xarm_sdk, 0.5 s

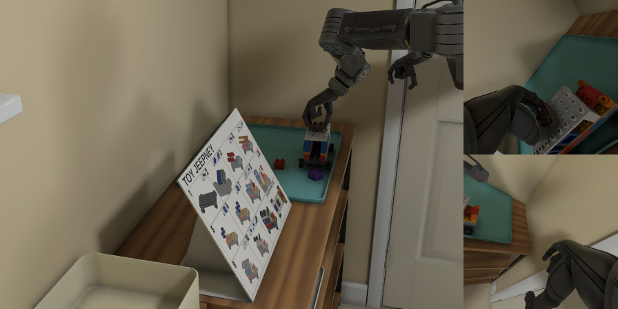R 451 -279 977, 0 0 -100, 99 -17 0, 40, tips 13 3 97, 13 75 98, 5 37 62, -8 34 55, -18 33 50. L 544 21 905, -11 16 -98, -83 -55 0, 25, tips 13 -20 104, 21 -58 105, 5 -58 105, -9 -36 47, -19 -35 43. Base. Camera -464 1382 1570, 65 -64 -41, -71 -71 -1
right.set_servo_cartesian([450.6, -278.8, 976.9, 179.8, 0.0, 80.2])
right.set_gripper_position(423)
right.move_thumb(12.9, 3.5, 97.3)
right.move_index(12.6, 75.4, 98.4)
right.move_middle(5.3, 37.0, 62.0)
right.move_ring(-8.3, 33.8, 55.1)
right.move_little(-17.9, 33.0, 49.7)
left.set_servo_cartesian([543.5, 20.7, 904.8, 179.9, 11.4, -56.4])
left.set_gripper_position(269)
left.move_thumb(12.6, -19.9, 104.4)
left.move_index(20.8, -57.7, 105.3)
left.move_middle(4.6, -58.2, 105.1)
left.move_ring(-8.7, -36.4, 47.1)
left.move_little(-18.6, -34.9, 43.3)
base.move(0.0, 0.0, 0.0)

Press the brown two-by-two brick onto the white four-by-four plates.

right.set_servo_cartesian([451.1, -279.0, 976.8, 179.8, 0.1, 80.2])
right.set_gripper_position(424)
right.move_thumb(13.5, 3.1, 97.2)
right.move_index(13.3, 75.1, 98.4)
right.move_middle(5.3, 37.0, 62.1)
right.move_ring(-8.3, 34.0, 55.7)
right.move_little(-17.7, 33.0, 49.8)
left.set_servo_cartesian([543.8, 21.0, 898.6, 179.8, 11.4, -56.5])
left.set_gripper_position(110)
left.move_thumb(15.5, -44.7, 95.3)
left.move_index(18.4, -44.0, 101.2)
left.move_middle(4.4, -46.1, 100.9)
left.move_ring(-8.7, -36.5, 46.7)
left.move_little(-18.3, -34.9, 43.4)
